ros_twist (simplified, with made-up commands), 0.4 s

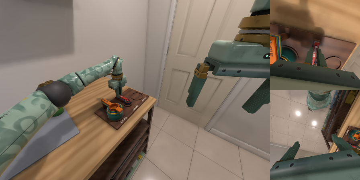R 383 -150 278, 0 0 -100, 0 100 0, 110. L 663 189 58, 0 0 -100, 89 -45 0, 14. Base. Camera 206 13 414, 82 13 -55, 15 -99 0

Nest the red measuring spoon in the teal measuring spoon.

right_twist: {linear: {x: 0.000, y: 0.000, z: 0.000}, angular: {x: 0.00, y: 0.00, z: 0.00}}
right_gripper: {position: 0.110}
left_twist: {linear: {x: -0.001, y: 0.000, z: 0.000}, angular: {x: 0.00, y: -0.01, z: 0.00}}
left_gripper: {position: 0.030}
cmd_vel: {linear: {x: 0.000, y: 0.000}, angular: {z: 0.000}}
